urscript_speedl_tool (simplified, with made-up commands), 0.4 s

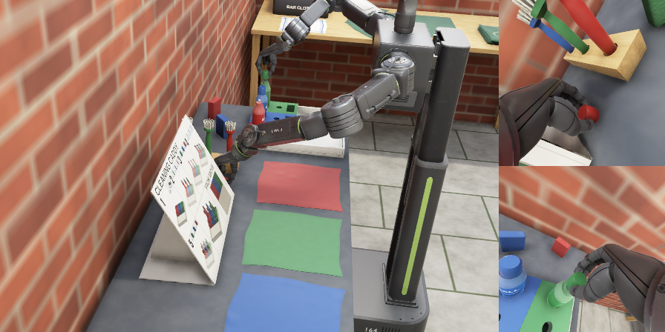R 95 805 2109, -7 99 -15, -92 0 38, 20, tips 12 21 104, 20 53 106, 5 55 105, -9 36 47, -18 35 42. L -37 973 1590, -6 99 -13, 89 0 -46, 21, tips 12 -22 104, 20 -55 105, 6 -55 105, -8 -36 47, -18 -35 43. Base. Camera 996, 2 50 87, 100 -4 0

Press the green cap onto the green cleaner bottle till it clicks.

right: speedl(in_tool([-0.003, -0.002, 0.017, 0.00, 0.00, 0.00]), a=5)
right: rq_move(239)
right: set_thumb([0.000, 0.000, 0.000])
right: set_index([0.000, 0.000, 0.000])
right: set_middle([0.000, 0.000, 0.000])
right: set_ring([0.000, 0.000, 0.000])
right: set_little([0.000, 0.000, 0.000])
left: speedl(in_tool([0.000, 0.000, 0.000, 0.00, 0.00, 0.00]), a=5)
left: rq_move(239)
left: set_thumb([0.000, 0.000, 0.000])
left: set_index([0.000, 0.000, 0.000])
left: set_middle([0.000, 0.000, 0.000])
left: set_ring([0.000, 0.000, 0.000])
left: set_little([0.000, 0.000, 0.000])
set_base([0.000, 0.000, 0.000])
